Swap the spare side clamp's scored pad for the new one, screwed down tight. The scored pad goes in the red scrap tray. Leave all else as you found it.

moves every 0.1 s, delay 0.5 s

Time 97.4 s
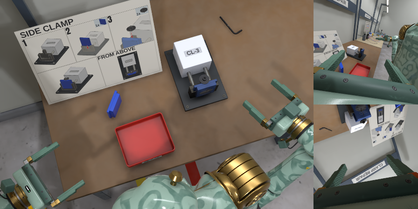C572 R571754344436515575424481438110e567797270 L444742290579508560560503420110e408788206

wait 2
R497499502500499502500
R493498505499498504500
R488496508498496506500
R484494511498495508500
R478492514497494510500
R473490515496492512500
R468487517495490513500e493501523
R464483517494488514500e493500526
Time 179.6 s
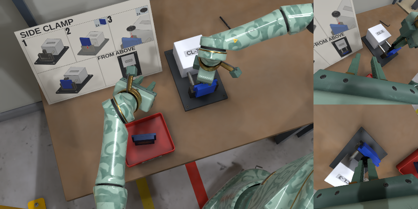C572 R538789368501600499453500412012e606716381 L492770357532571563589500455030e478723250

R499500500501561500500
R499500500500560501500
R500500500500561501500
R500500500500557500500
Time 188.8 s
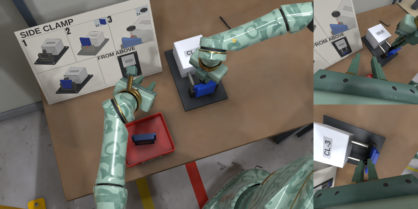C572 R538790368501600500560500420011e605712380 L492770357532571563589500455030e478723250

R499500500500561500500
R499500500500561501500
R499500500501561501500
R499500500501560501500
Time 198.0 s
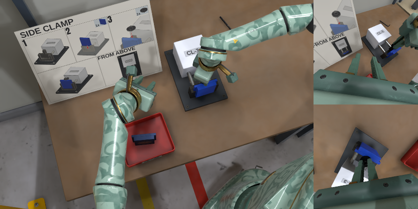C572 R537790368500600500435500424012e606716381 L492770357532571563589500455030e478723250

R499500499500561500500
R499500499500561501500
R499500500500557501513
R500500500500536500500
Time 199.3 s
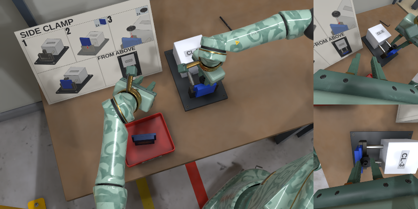C572 R537790368500600500449500586025e608724382 L492770357532571563589500455030e478723250

R501478500
R501480500
R501487499
R500494499
hold
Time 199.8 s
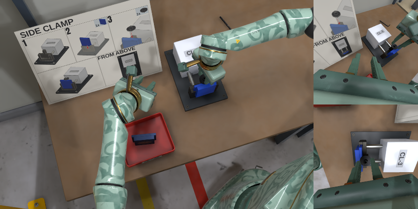C572 R537786368500600500449500586025e608722382 L492770357532571563589500455030e478723250

hold
hold
B500497504
B500489517
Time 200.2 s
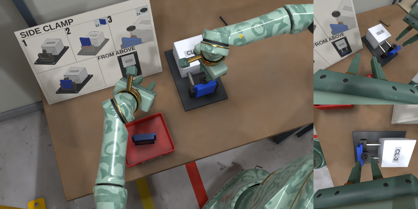C572 R537780368500600500449500586025e608719382 L492770357532571563589500455030e478723250

B499479534
B499469549
B500461559
B500458565
R500500501 B500458566
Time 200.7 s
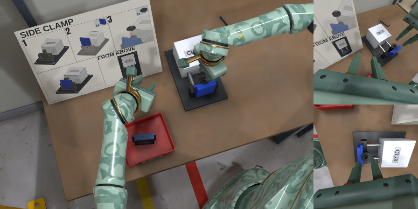C572 R536780367500600500447500585025e607719383 L492770355531570564590500457030e479723248

B499461560
B499469548
B499478534
B500490516
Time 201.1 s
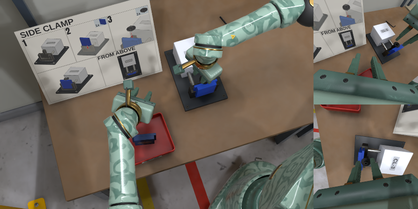C572 R531780364500600500434500575025e598719392 L489770346519571568596500473030e494723238

hold
hold
hold
hold
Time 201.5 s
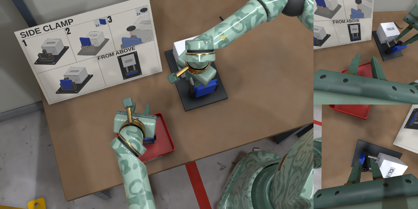C572 R527780361500600500424500564025e588719398 L488770336509571570599500487030e508723230

hold
hold
R503501504500493500500
R506503510500483500500
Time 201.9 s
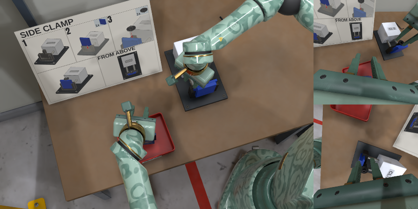C572 R526780361500600500423500564025e588719398 L487770335509570570599500488030e509723230

R509505519500470500500
R512507525500459500500
R514508529500452500500
R515508531500449500500
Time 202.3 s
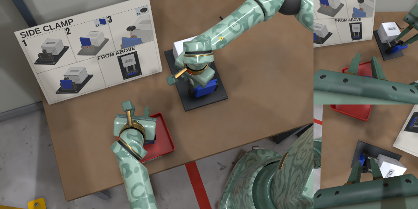C572 R526780361500600500421500561025e588718398 L487770336509570570599500488030e509723230

R515509532500448500500
R515509531500448500500
R515509531500448500500
R515508530500448500500
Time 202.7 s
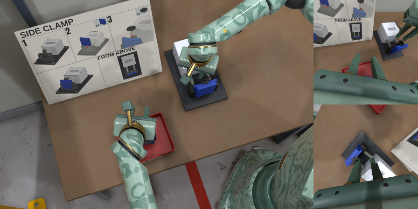C572 R531783371500600500401500510025e594717404 L487770336509570570599500487030e509723230

R515509531500448500500
R515509531500448500500
R515509531500449500500
R515509531500449500500
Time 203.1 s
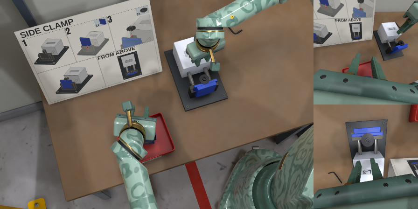C572 R537788385500600499422500438025e603716410 L487770336509570570599500487030e509723230

R515509531500448500500
R515508532500448500500
R515508531500448500500
R515509531500448501500
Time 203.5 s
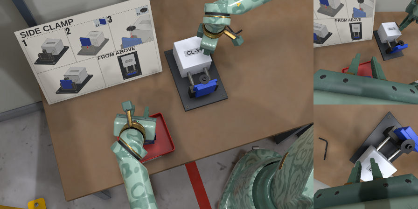C572 R543792398500600499487499401025e610716414 L487770336509570570599500487030e509723230

R515509531500448500500
R515509531500448500500
R515509531500448500500
R515510530500448500500
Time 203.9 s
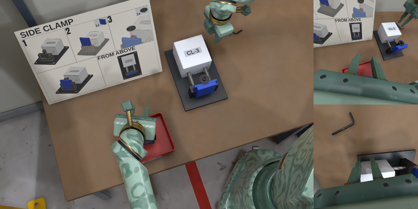C572 R549796412500600500559499419025e617716417 L487770336509570570599500487030e509723230

R515510530501450500500
R514511528501453500500
R511515522500463500500
R507519514500475500500
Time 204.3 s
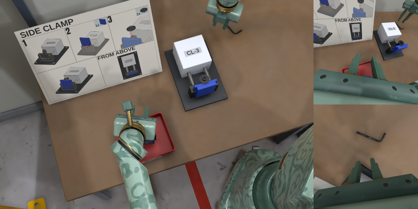C572 R555800425500600499599500483025e622717419 L487770336509571570599500487030e509723230

R503518507501487500500
R502514502500495500500
R501507500500499500500
hold
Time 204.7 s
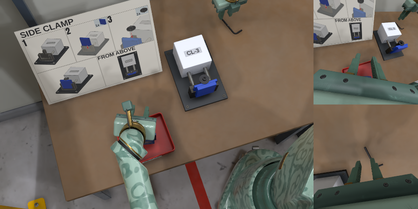C572 R561805437500600499588500547025e624720419 L487770336509571570599500487030e509723230

hold
hold
R500501499
R500502499
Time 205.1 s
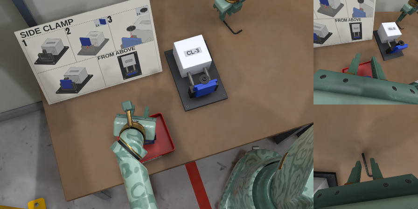C572 R562811439500600499582500558025e623724419 L487770336509571570599500488030e509723230

R499503498
R499504498
R499505498
R500505498
R500504498
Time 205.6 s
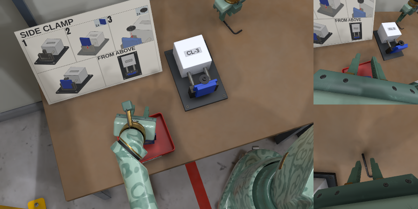C572 R561812439500600500582500558025e623724419 L487770336509571570599500487030e509723230

R500504499
R500505499
R500506499
R500505500
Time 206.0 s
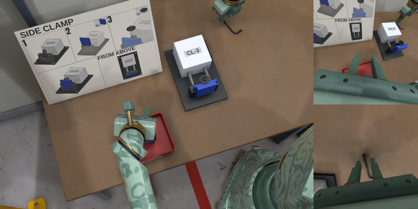C572 R561814438500600500582500558025e622725418 L487770336509571570599500487030e509723230

R500505500
R500505500
R500499500
hold
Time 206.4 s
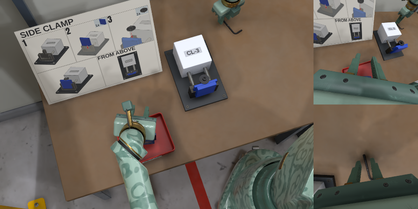C572 R561816438500600500582500558025e621727418 L487770336509571570599500487030e509723230

hold
R501500499
hold
hold
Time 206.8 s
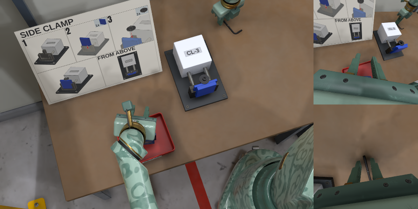C572 R561818438500600500582500558025e621727418 L487770335509570570599500487030e509723230

R501499500500501500500
R501499500500501500474
hold
hold
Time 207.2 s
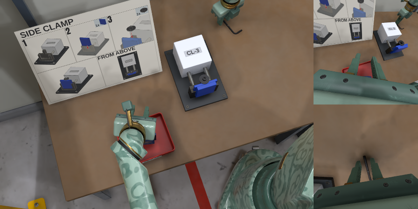C572 R561818438500600500582500558025e621727418 L487770336509571570599500487030e509723230

hold
hold
hold
R501494500 L508499502499502500510
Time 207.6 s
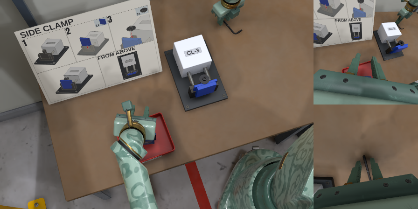C572 R561818438500600500582500557009e621727418 L487770336509571570599500487030e509723230

R500487499 L518498506499505501500
R496476493498500503500 L532496512498510501500
R491469484495499507500 L544495516497514501500
R483464471490498513500 L551494519496516501500
R476462460486497518500 L554495520496517501500
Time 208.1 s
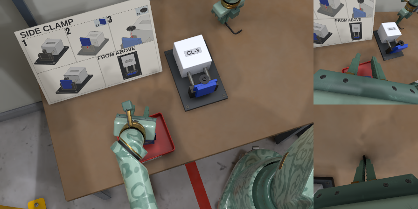C572 R561817438500600500582500557005e621727418 L488770336510571570599500486030e509723230

R472459454485497521500 L553495519497517501500
R471456452484497523500 L549495517498515501500
R472452454484498525500 L536495512499511500500
R472447455484500526500 L524497508499508500500
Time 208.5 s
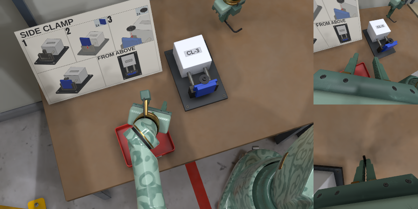C572 R557805431490599493581513558005e627722420 L505769342521574564595501469040e509720236

R473444457485502526500 L512498504
R475442460485503527500e518503500
R477441466487504529500e518503500
R480442472490506531500e518503500
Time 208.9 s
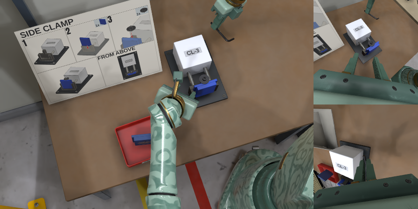C572 R545786411460587471568550554005e637721422 L525767350533576556586500449040e509718246

R484445479497507534500
R488449486504507536500
R494461490508506532500e509496500
R499473490509505527500e502486500
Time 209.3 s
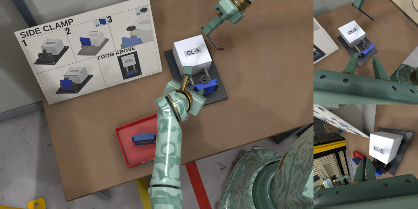C572 R534762395430558459544581538005e645722422 L527766351534577554584500446040e510718248

R502485490508504522500e498488500
R504508490506502515500e496506500
R506531488504500509500
R507547486501498503500
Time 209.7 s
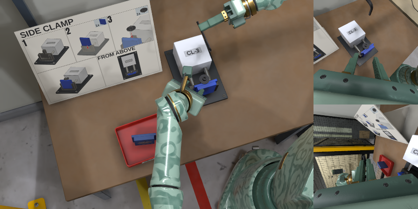C572 R529742388408519467506592538005e650722422 L528766351534577554584500446040e509718248

R507553486500497500500
R506551489499497499500
R504544493500498498500
R502531497
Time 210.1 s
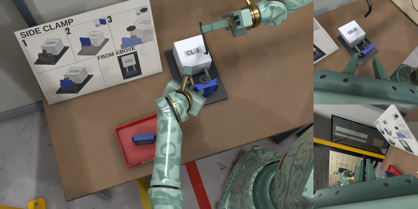C572 R531744384404499471485587546005e649723422 L527766351534577554584500446040e509718248

R501517499
R501507499
hold
hold
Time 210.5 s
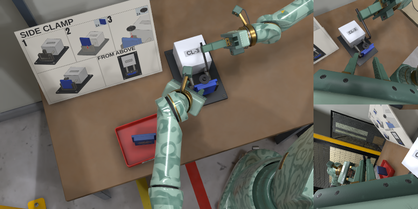C572 R533765379406500467484588545005e644731421 L527766351534577554584500446040e509718248

hold
hold
R500501500499500501500
R500503500499500502500
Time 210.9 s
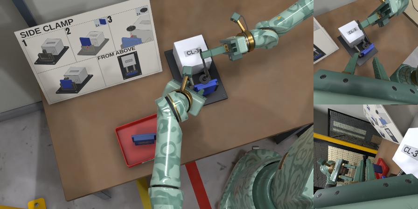C572 R533770379406501467485588546005e643733421 L527766351534577554584500446040e509718248

R501504499e495500500
R501503499500499502500e496500500
hold
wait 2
R500503499
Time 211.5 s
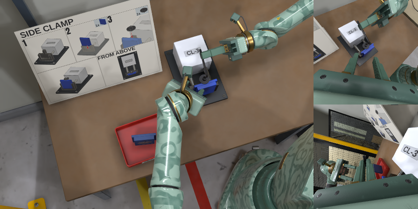C572 R533771379406499467483588545005e642734421 L527766351534577554584500446040e509718248

R500505499
R500504499
R501502498
R501502497
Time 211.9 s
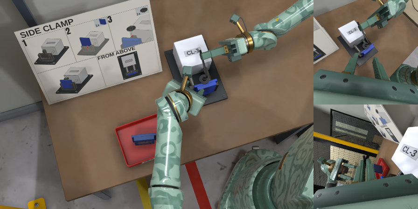C572 R533772379406498466482588545005e641734421 L527766351534577554584500446040e509718248

R501502499499501499500
R499504501494500497500
R499508504488500496500
R499510506485500495500
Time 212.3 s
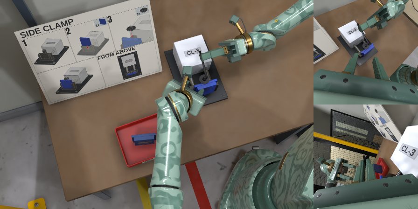C572 R533773379406497466482588544005e641735420 L528766351534577554584500446040e509718248

R499511506485500494500
R498512505486499493500
R498513505485499493500
R499514504485500493500
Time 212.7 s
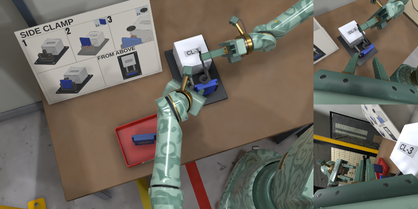C572 R533774380406497467484592536005e640736420 L527766351534577554584500446040e509718248

R499513503487500494500
R500510501493500496500
hold
hold
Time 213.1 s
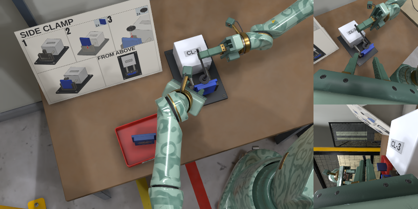C572 R532778383406496467491599514005e639737420 L527766351534577554584500446040e509718248

hold
R502503499502501499500
R504502499502504499500
R505502500502506499500
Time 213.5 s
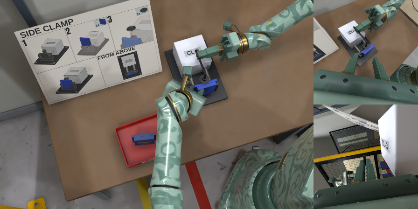C572 R531781384405496468496600499006e638739419 L527766351534577554584500446040e509718248

R505501500502506499500
R505501500502506499500
R505502500501506500500
R505502500501506500500
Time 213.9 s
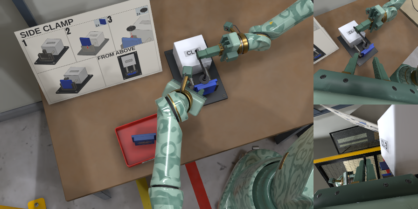C572 R531781384404497471497600500006e639739419 L527766351534577554584500446040e509718248

R506502500501507499500
R506502500501507499500
R505502500501506499500
R505502500501506499500
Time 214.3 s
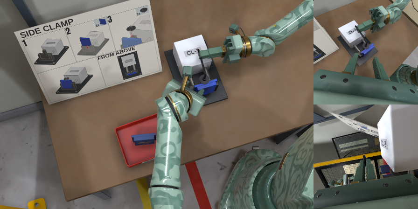C572 R533780385402497481497600500005e641741419 L527766351534577554584500446040e509718248

R505502500501506499500
R506502499501507499500
R506502499501507499500
R506502499501506500500
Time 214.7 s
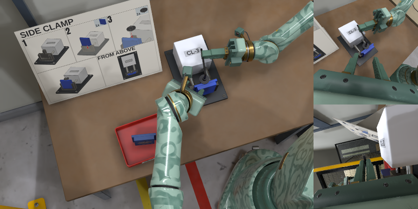C572 R535781385400497491497600501005e643743419 L527766351534577554584500446040e509718248

R505499499501506500500e497502499
R505500499500507500500
R505500499500507500500
R504500499500506500500
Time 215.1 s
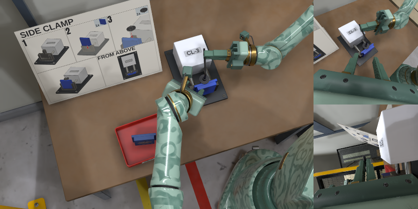C572 R537781385400498502498600501005e643745418 L527766351534577554584500446040e509718248

R504500499500506500500
R505500499500507500500
R505500499500507500500
R505499498501507500500
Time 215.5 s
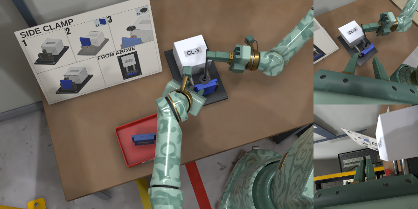C572 R539781385401497513498600502005e642747417 L527766351534577554584500446040e509718248

R506499497501507500500
R501499500500499500500
hold
R500499500
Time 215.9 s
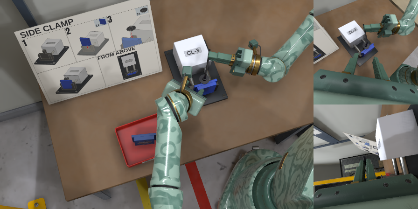C572 R540781385403498522498600502005e642750416 L527766351534577554584500446040e509718248

hold
hold
hold
R501500500501500500518
